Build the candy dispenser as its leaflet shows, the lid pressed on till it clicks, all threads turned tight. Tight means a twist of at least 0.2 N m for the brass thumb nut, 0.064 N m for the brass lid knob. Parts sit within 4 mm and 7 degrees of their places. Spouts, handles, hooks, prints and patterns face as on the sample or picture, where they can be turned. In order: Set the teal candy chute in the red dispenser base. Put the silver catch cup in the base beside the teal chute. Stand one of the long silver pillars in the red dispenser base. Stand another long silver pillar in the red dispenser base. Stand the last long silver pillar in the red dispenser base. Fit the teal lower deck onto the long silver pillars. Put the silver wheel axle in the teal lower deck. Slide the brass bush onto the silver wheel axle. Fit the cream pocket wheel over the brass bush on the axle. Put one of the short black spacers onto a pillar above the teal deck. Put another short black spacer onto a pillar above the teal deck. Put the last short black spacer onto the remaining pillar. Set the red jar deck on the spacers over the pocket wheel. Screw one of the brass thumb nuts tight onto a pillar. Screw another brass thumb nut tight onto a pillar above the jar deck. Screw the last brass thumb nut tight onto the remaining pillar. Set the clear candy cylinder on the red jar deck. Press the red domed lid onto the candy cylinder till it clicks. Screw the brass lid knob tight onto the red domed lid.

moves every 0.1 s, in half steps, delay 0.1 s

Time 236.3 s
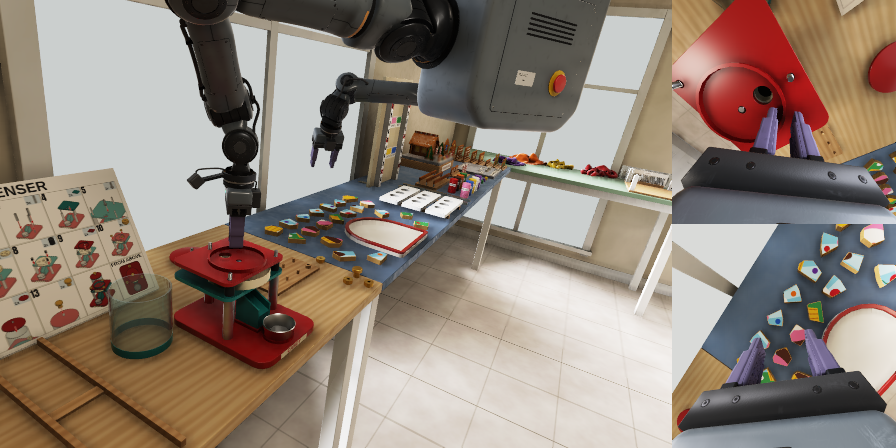C520 R497579608490593536596500527057e579511574 L456596463500600499473501596022e451477408

R502454499e500456500 L502452499e502454499
R500460500e500458500 L500460500e498458501
R500472500e500464497 L500474500e496468505
L500490500
hold
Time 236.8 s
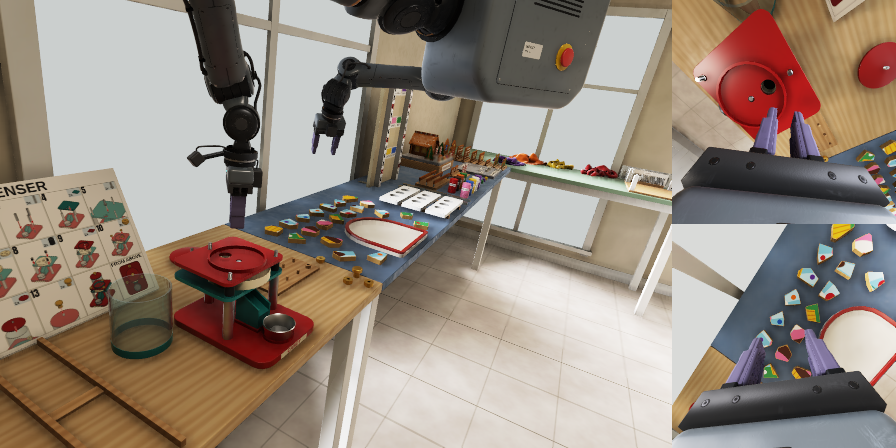C520 R497569608490593536596500527057e579499573 L456585463499600499473501596022e451466408

hold
hold
hold
B501499500
B508495500
B518488500
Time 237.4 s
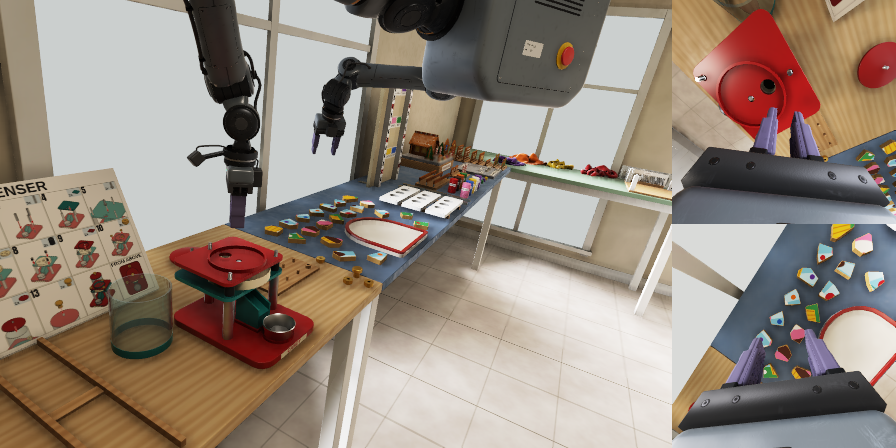C520 R497569608490593536596500527057e579499574 L456585463499600499473501596022e451465409

B530481499
B539475499
B546470499
B550467500
B551466500
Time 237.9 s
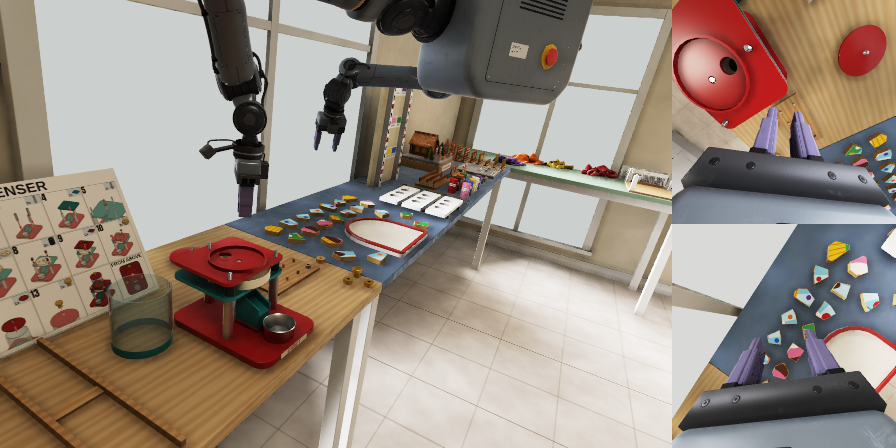C520 R499569628490593536596500526057e580499594 L457585483499600499473501596022e452465429

B550468499
B545471499
B538475499
B530480500
B519487500
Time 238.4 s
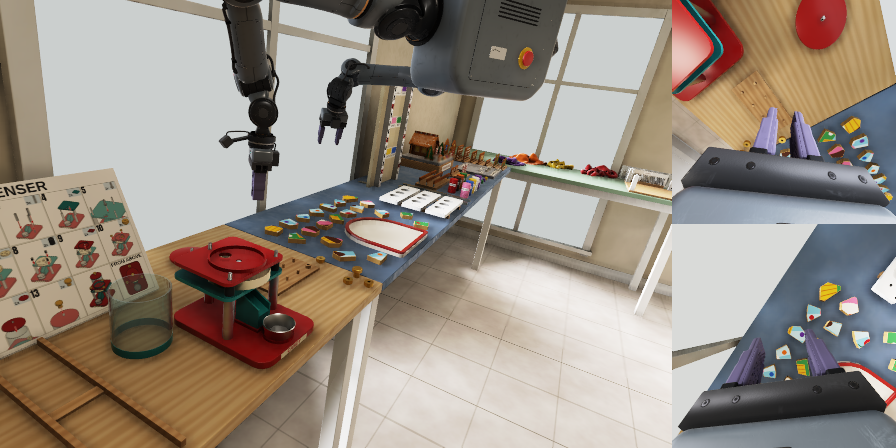C520 R501569660490593536597500526057e582499625 L459585515499600499473501596022e453465460

B508495500
hold
hold
hold
hold
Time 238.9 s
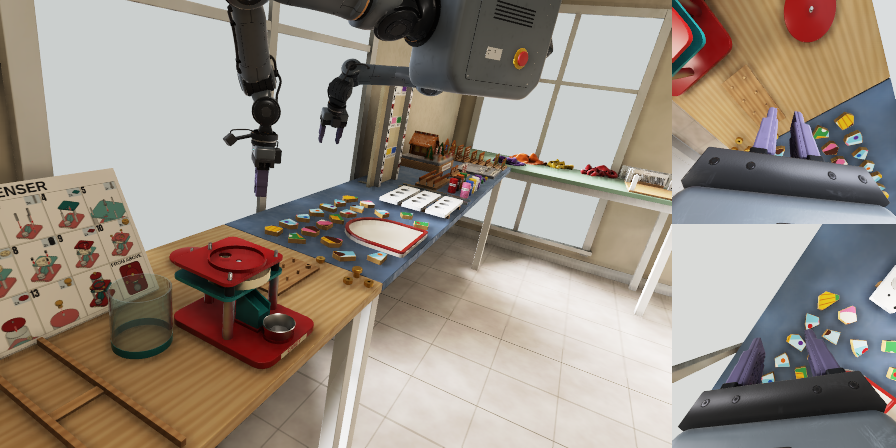C520 R501569665490593536597500526057e582499631 L459585521499600499473501596022e454465466

hold
L500500500500500500522
hold
hold
hold
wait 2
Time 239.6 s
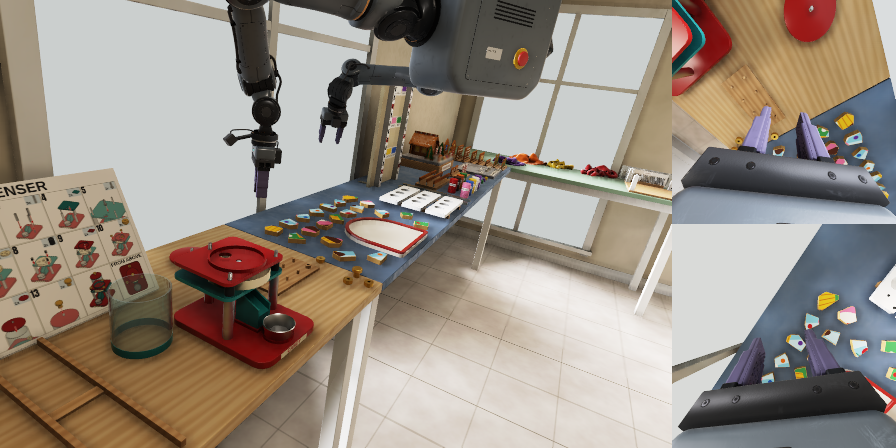C520 R501569666490593536597500526057e582499631 L459585521499600499473501596044e454465466

hold
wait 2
L504508505500496500500
L508522511498492501500
L517538519500486503500
L526554528501478504500
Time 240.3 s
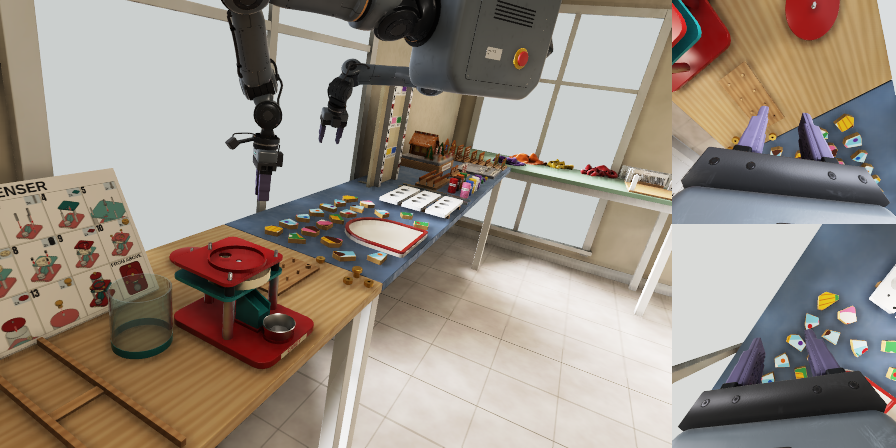C520 R501569666490593536597500526057e582499631 L461589522499600499469501595044e453467468

L539566531502472503500
L555576533501468502500e488574550
L573582533501462502500e495588546
L589584528503458500500e507594542
L594578524504458499500e515590536
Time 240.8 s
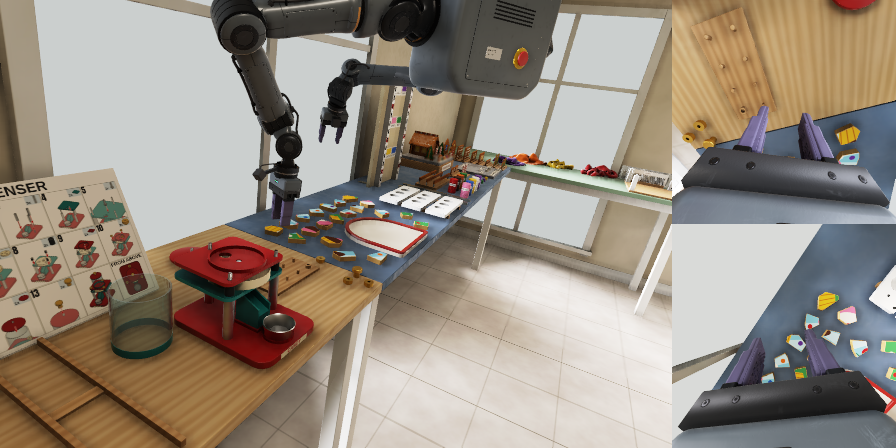C520 R501569666490593536597500526057e582499631 L476609531497600499442499581044e449485481

L598570516503458498500e525586529
L594558508500460497500e529578521
L582546505500466497500e529566515
L562532503502474499500e524548509
L540518500500484500500e518530504
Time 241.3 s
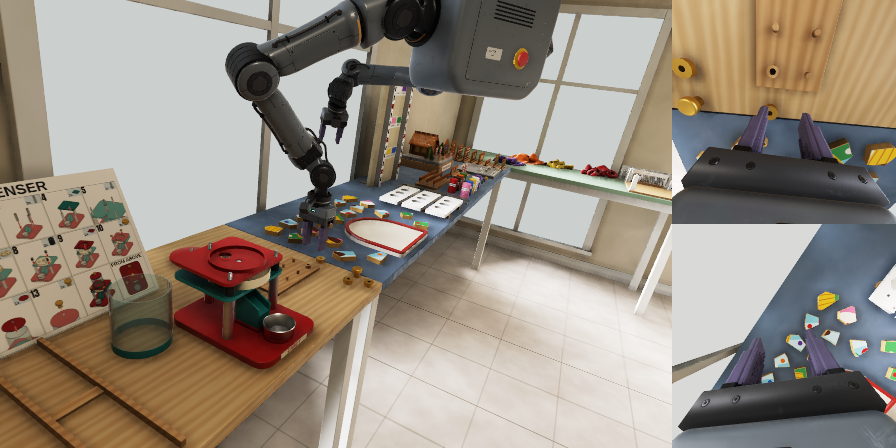C520 R501569666490593536597500526057e582499631 L501625534500600500416500555044e456508488

L517508499
L503502500500498500500
hold
hold
L502506499
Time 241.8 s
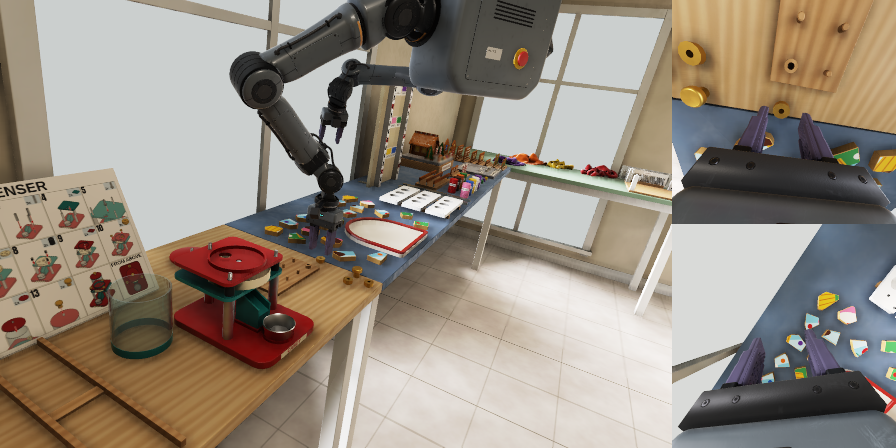C520 R501569666490593536597500526057e582499631 L504627534499600500413499550044e458512489

L503512500500502497500
L504522499
L503528500
L503526500
L501516502
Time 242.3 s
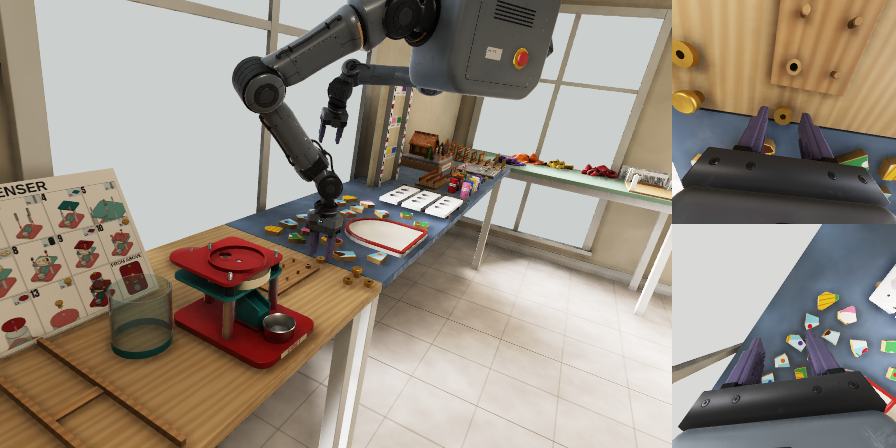C520 R501569666490593536597500526057e583499631 L505632533501600500414501551044e459514490

L499508498
L499502498
hold
L500500500500500500470
L500500500
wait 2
